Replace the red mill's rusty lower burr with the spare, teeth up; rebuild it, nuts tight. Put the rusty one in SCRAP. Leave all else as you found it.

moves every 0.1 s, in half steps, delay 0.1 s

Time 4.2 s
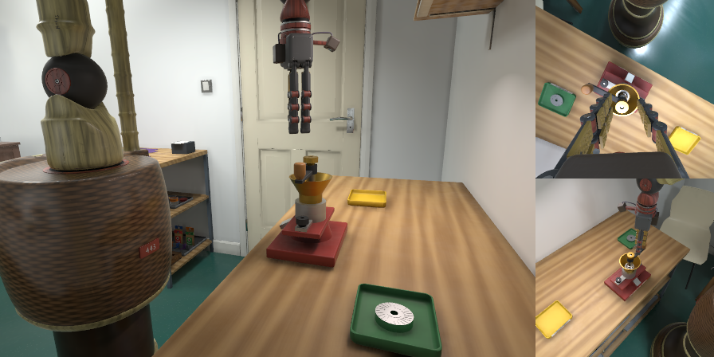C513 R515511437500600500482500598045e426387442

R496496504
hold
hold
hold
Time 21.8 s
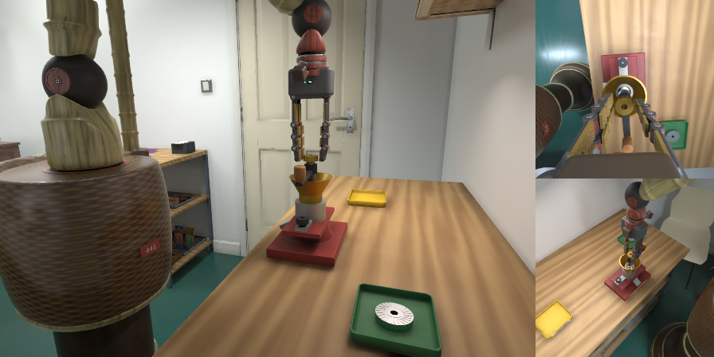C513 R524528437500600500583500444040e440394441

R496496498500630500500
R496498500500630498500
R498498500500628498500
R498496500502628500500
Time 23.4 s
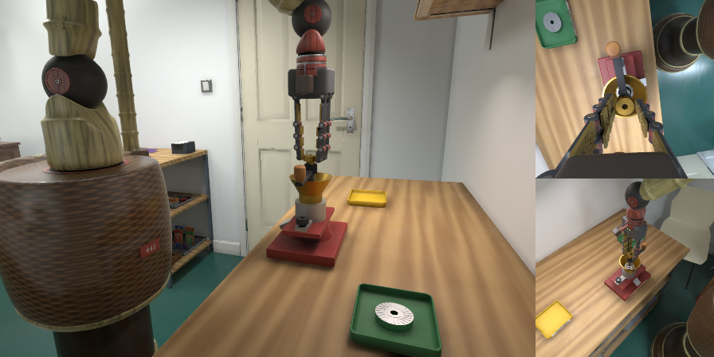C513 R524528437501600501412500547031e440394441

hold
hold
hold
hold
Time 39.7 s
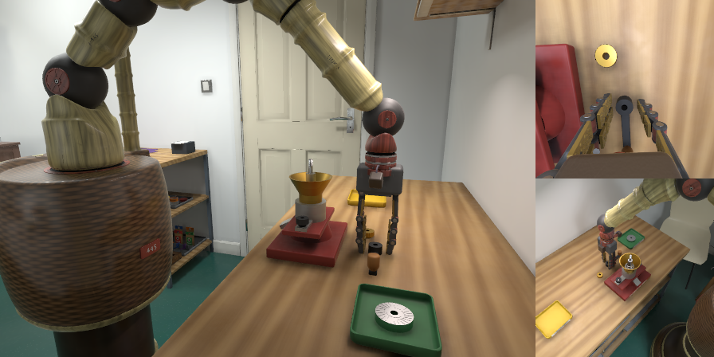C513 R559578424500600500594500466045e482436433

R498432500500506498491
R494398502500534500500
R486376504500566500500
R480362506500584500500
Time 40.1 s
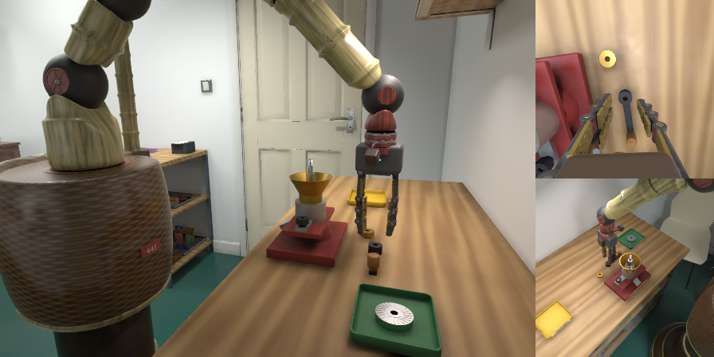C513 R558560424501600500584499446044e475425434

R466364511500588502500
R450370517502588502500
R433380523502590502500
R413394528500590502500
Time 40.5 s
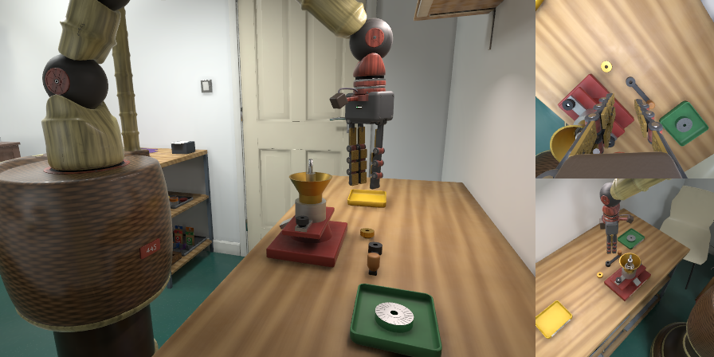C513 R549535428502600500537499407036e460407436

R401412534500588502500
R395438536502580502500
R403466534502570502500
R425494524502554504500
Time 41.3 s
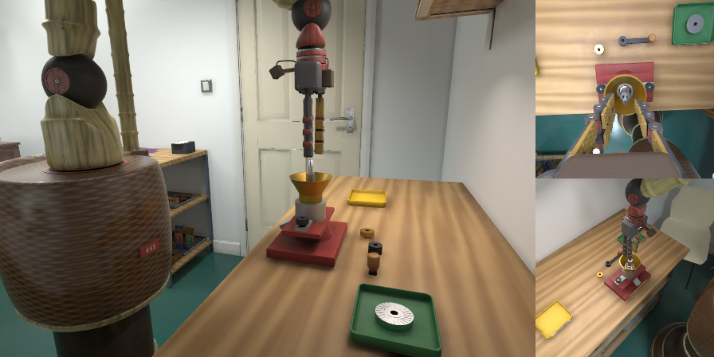C513 R524527437500600500466500406036e440394441

R496514500
R496500500
hold
hold
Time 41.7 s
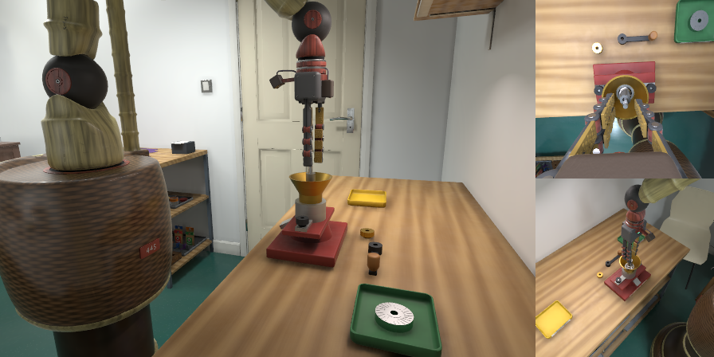C513 R523530437500600500466500406036e441395441

hold
R498516498
R498532498
R498540498
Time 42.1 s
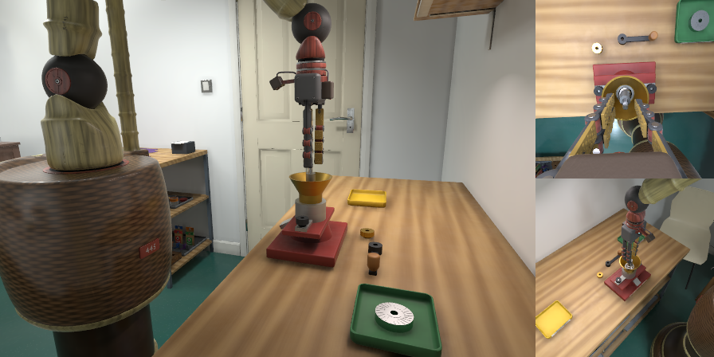C513 R524534437500600500466500406036e443396441

R500534498500500498477
R498520498
R496508500
R496498500500500500500
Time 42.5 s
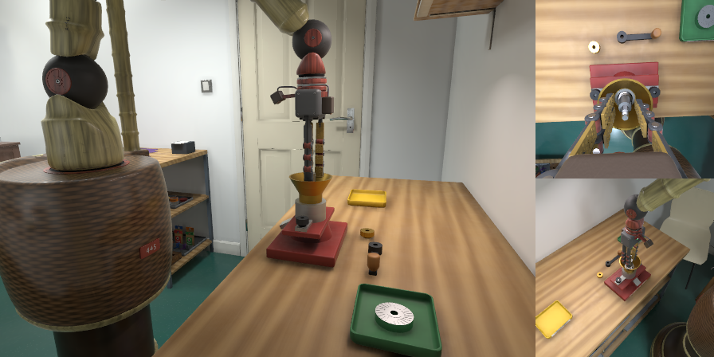C513 R524539437501600500466500406034e445398440

hold
hold
hold
hold
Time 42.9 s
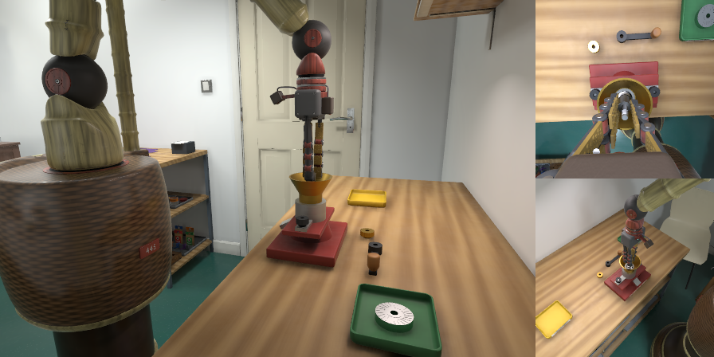C513 R524539437500600500466500406020e446399441

hold
R498482500500500500490
R498462500
R498430500
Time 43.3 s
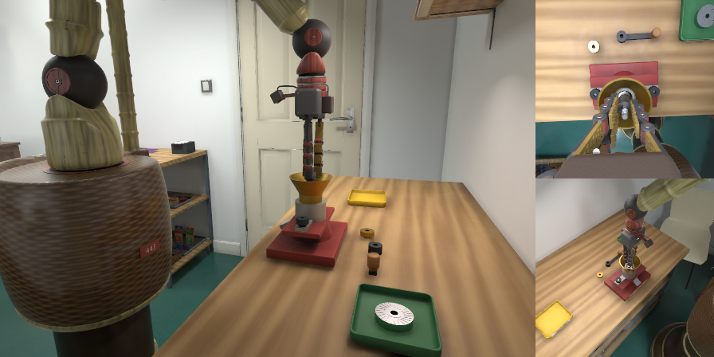C513 R524536437500600500466500406020e444398441

R498406500
R498390500
R498392500
R498408498
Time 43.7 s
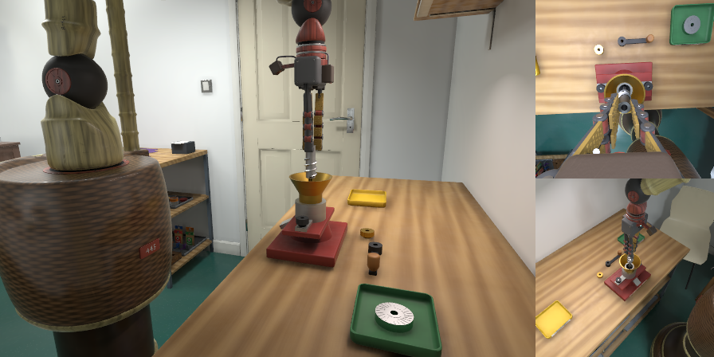C513 R523517437501600499466500406020e435391441

R500428500
R504456514
R511480534
R521514562
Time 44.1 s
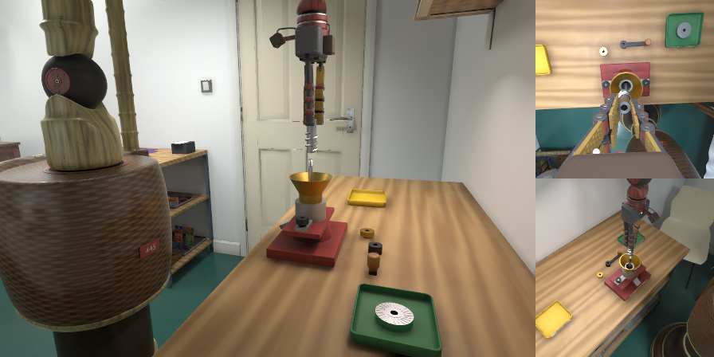C513 R525508440500600500466500406020e432389442

R530538585
R532564597
R534578597502500498500
R530594589
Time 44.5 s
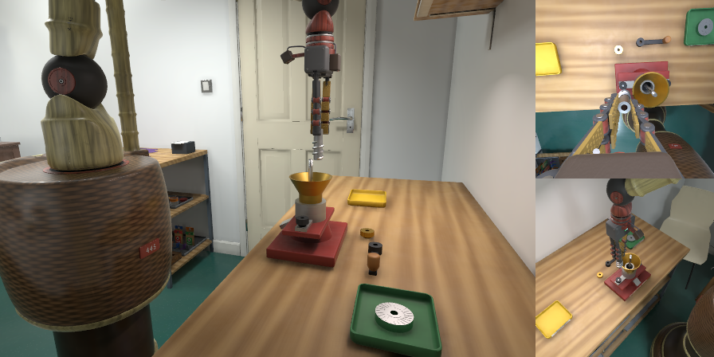C513 R532520458499600499466499406020e443395449

R526602579
R521612564
R517614550
R509608532
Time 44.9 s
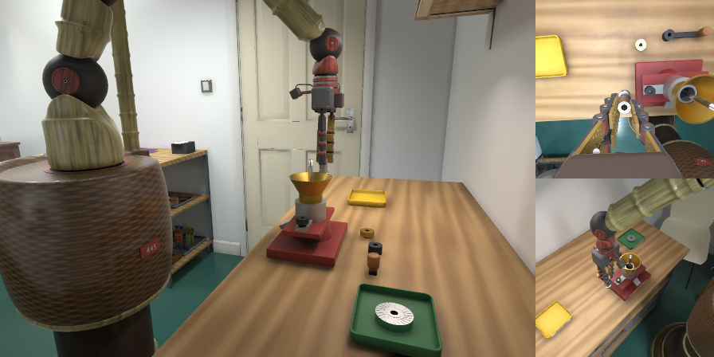C513 R537542473500600500466499406020e457407457

R504594520
R500570508
R498548502
R498522498
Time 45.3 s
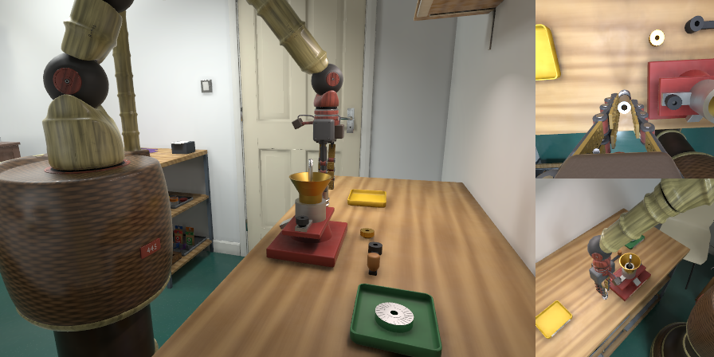C513 R538559476500600500466500406020e464415459

R498504498
hold
hold
R498508498
R496518498
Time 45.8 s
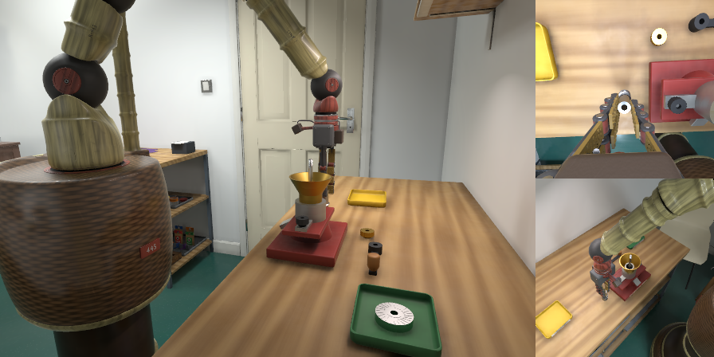C513 R538560475500600500466500406020e465416459

R496522498
R498514500500500500516
R496506500
hold
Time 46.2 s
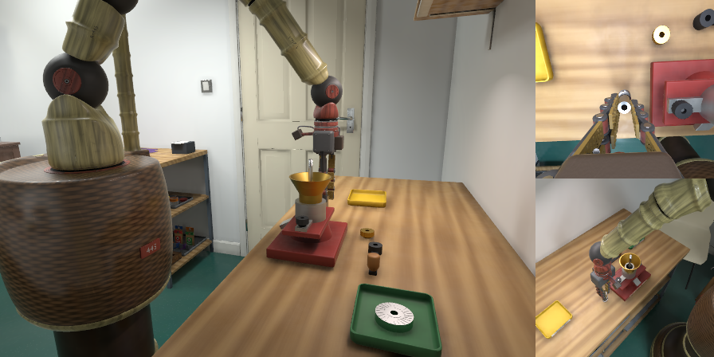C513 R538564475500600500466500406020e467419460

hold
R498498498
hold
hold
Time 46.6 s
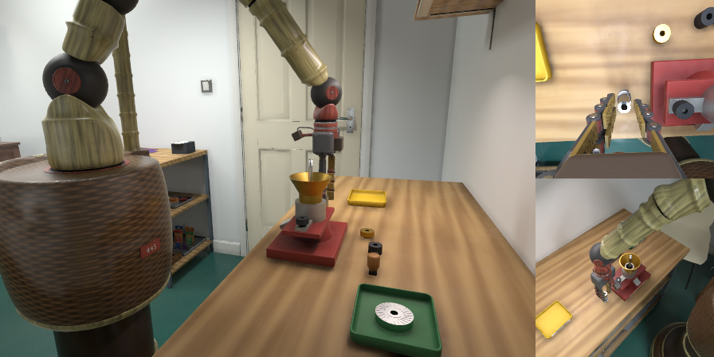C513 R538565475500600500466500406036e467419460

hold
R496486500
R496470500
R498438500
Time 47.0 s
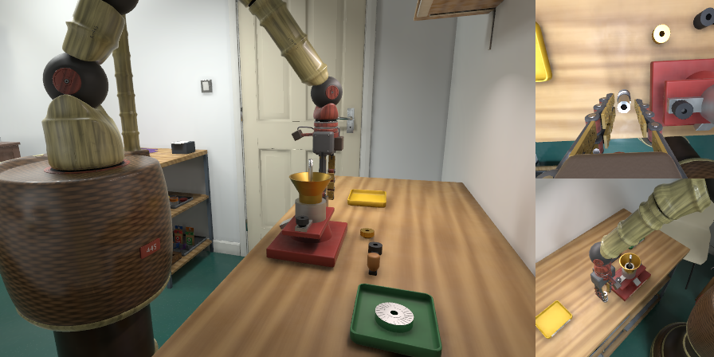C513 R538563475500600500466500406036e466417460

R496408498500500498540
R496380492500500498540
R490368480500500500540
R485368460500500502540
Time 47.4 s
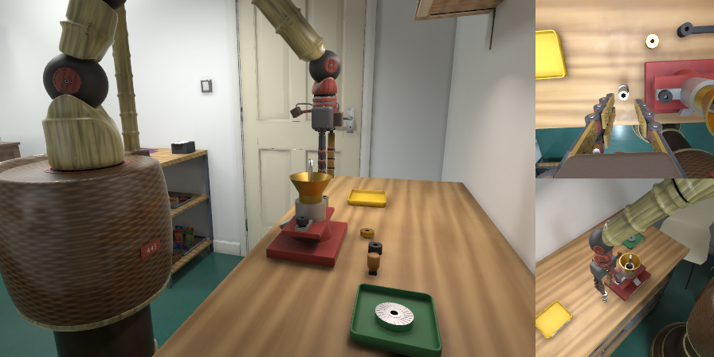C513 R537538473501600500466501406036e456406457

R475380437500500502540
R466404413500500502540
R458428393500500502540
R455458383500500502540
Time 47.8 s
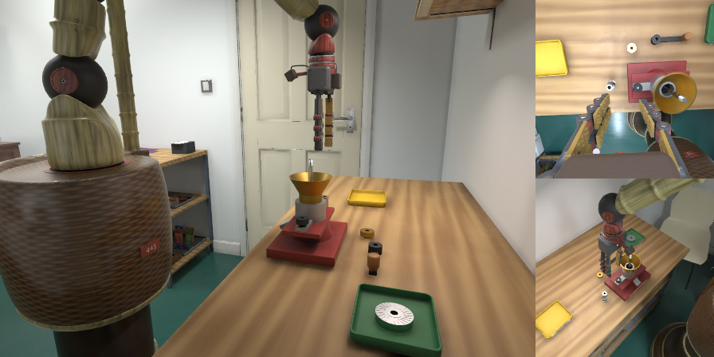C513 R531522458501600501466501406061e443395448

R457482385498500502540
R462506405498500502540
R472520429498500500534
R483534460
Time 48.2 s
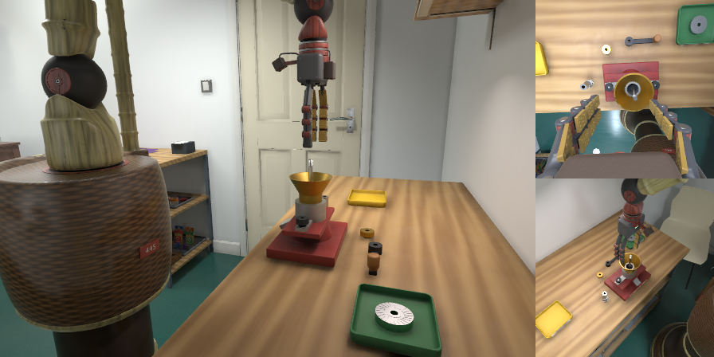C513 R524522439501600501466501406097e437392441

R490542482
R496540496
R498530500
R498514500
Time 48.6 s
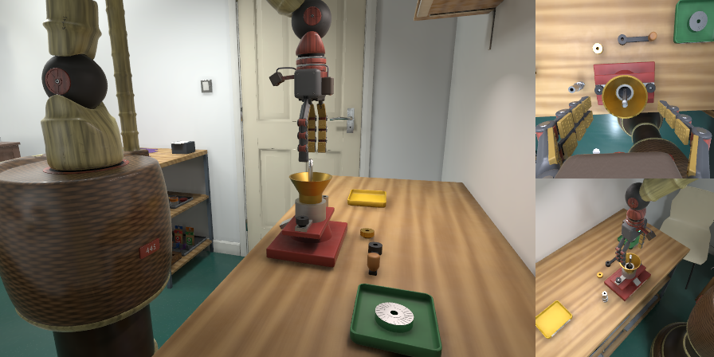C513 R524530437501600500466500406113e441395441

hold
hold
R496508498
R496522498
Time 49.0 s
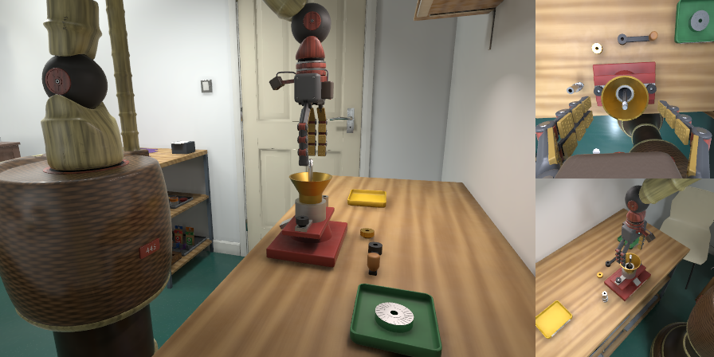C513 R524531437501600500466500406113e441395441

R496538500
R498540500
R496536500
R498524498500500500477
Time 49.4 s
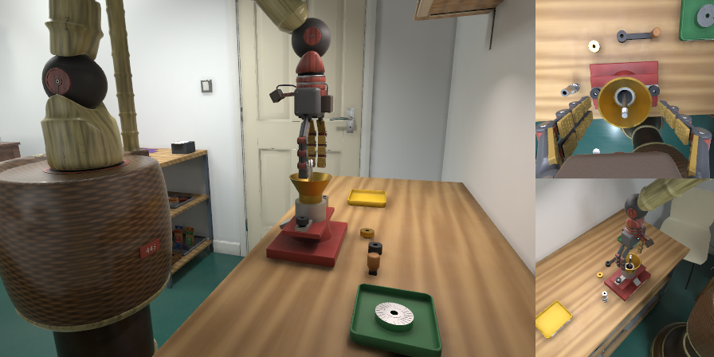C513 R524539437501600500466500406113e446399440

R496514498
R496506498
hold
R498498500
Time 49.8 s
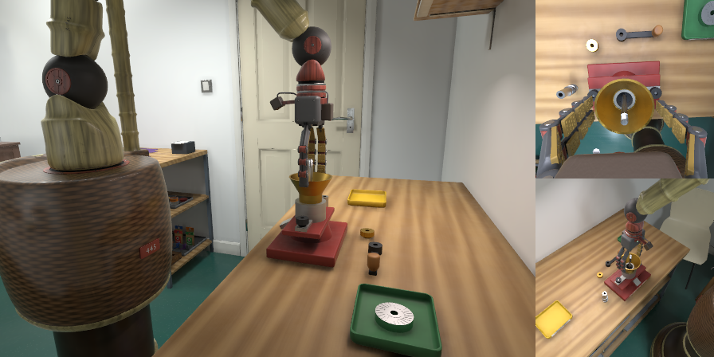C513 R523542436500600500466500406100e447400440

hold
hold
hold
hold
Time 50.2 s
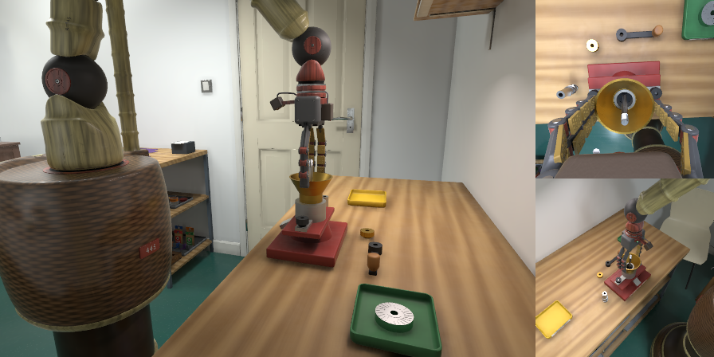C513 R524542437500600500466500406097e447400440

R496498498500500500490
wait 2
R496486500
R496472500
R500440500
R498416498
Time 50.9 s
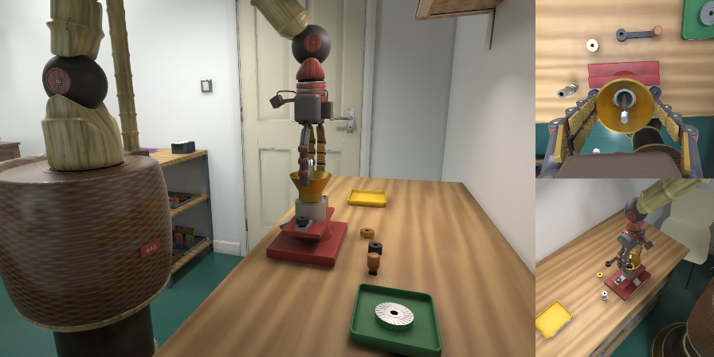C513 R523539437500600500466500406097e444398440

R498396498
R496396498
R498412500
R498432496
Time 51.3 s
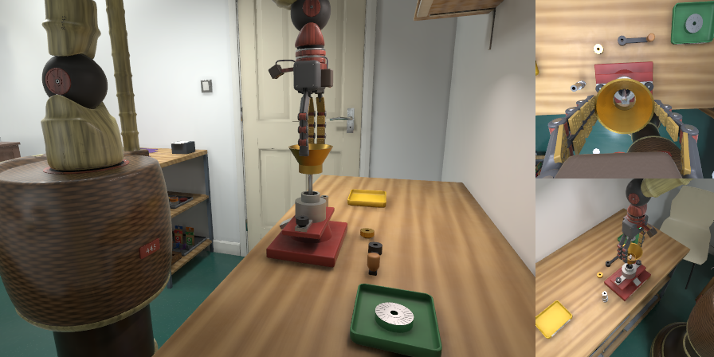C513 R523518437501600500466500406097e435391441

R492458482
R485476460
R470500427
R460516401
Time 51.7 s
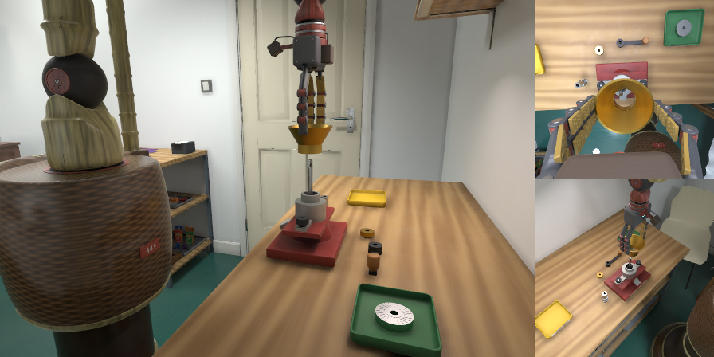C513 R521513429500600500466500406097e431389439

R455538387
R455554385
R458572393
R460586403
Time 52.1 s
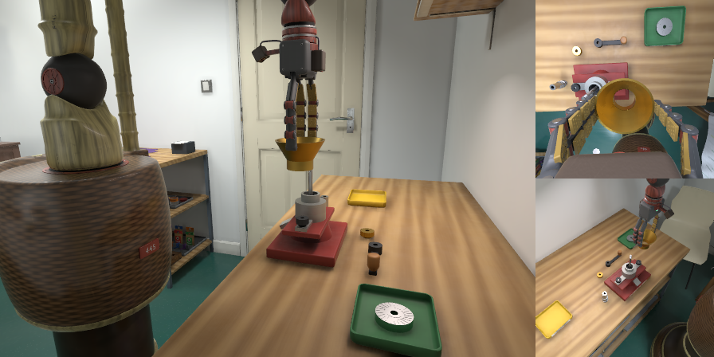C513 R513521409500600501466501406097e432391430

R466600415
R472610427
R477618445
R483618464
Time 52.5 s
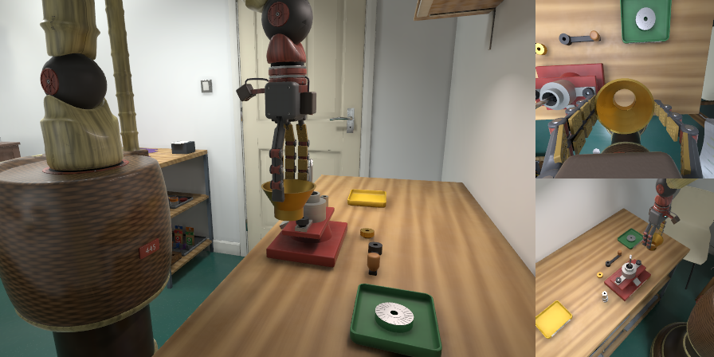C513 R508542393500600501466501406097e441400420

R488602480498500498500
R492580490
R496554496
R496532500
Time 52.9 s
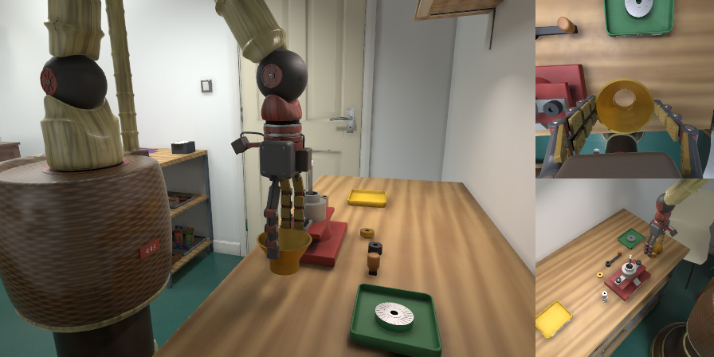C513 R506563388500600500466500406097e450409415

R498512500
hold
hold
hold
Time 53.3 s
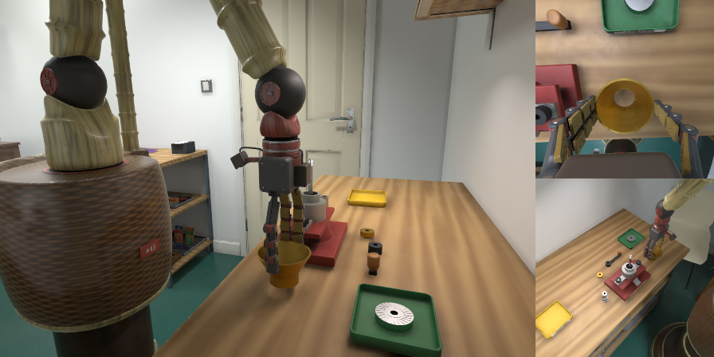C513 R506565388500600500466500406097e451410414

R500508500
R502518500
R500522500
R500514498500500500516
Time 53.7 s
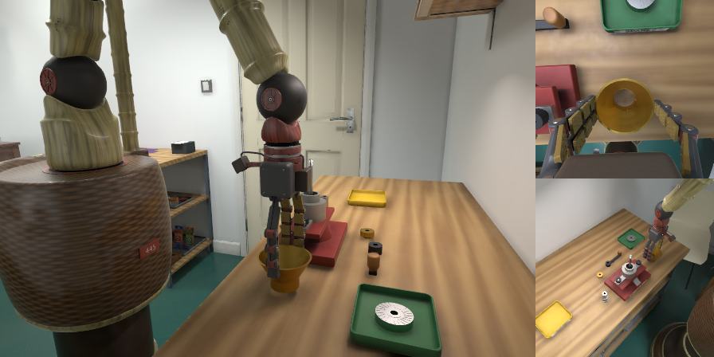C513 R506569388500600500466500406097e453413414

R496506500
R498500500
R498498500
hold
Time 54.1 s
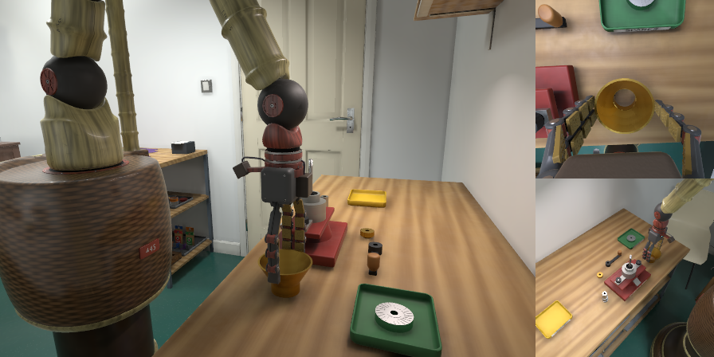C513 R506570388500600500466500406108e453414413

hold
hold
hold
R496486500
R496474500
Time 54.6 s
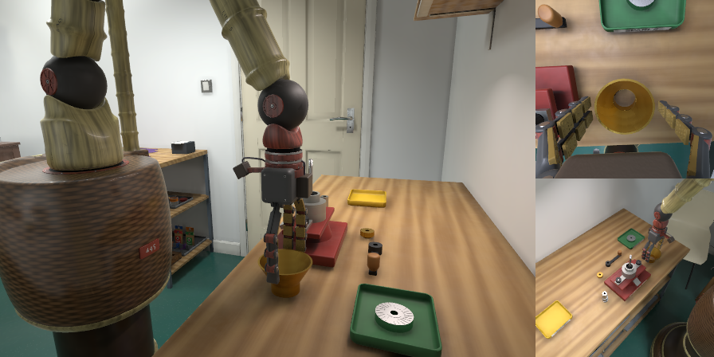C513 R506570388500600500466500406113e453413413

R498454500
R498444502500506500460
R502438508500538500460
R506442518500572500460
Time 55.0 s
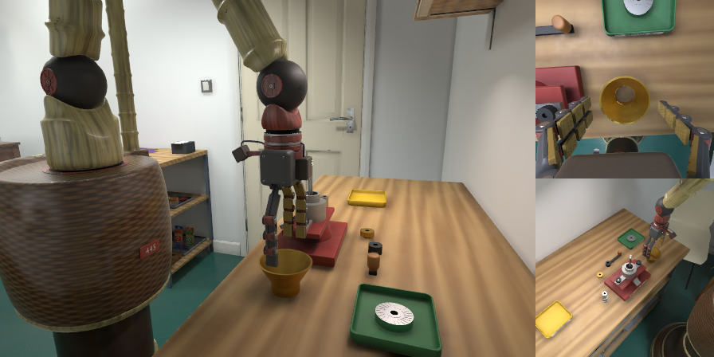C513 R507560389501600500457500410113e448407416

R509442530500596500500
R511440536502604500500
R513440538502608500460
R513442538502610500460
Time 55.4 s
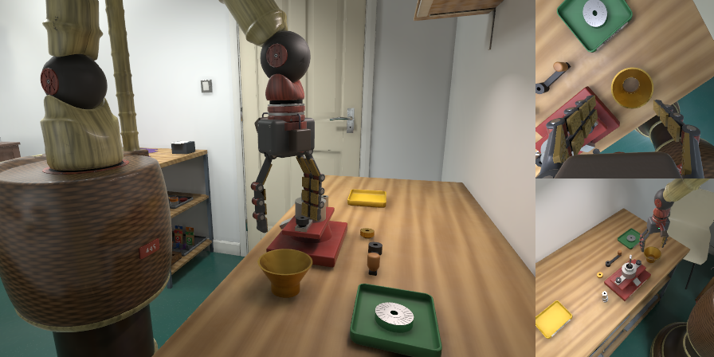C513 R509548396501600500408501460091e443401422

R513444540502610500460
R513444542502610500460
R511444542502610500461
R513444542500608500500
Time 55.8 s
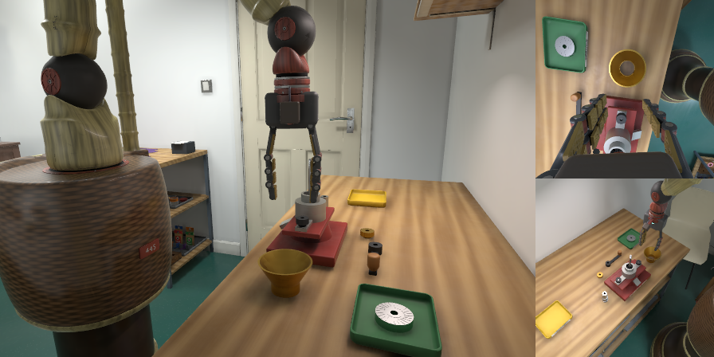C513 R512537405501600500406501535055e439396428

R513444542500608500500
R515446542502610500500
R515448542502608500500
R513454542502602500500
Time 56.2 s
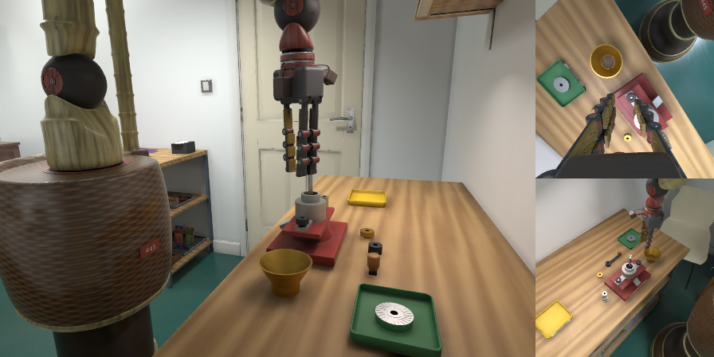C513 R516526415501600500464500593034e435392433

R509474534502578500500
R508494522500552500500
R502532510500526500500
R498564502
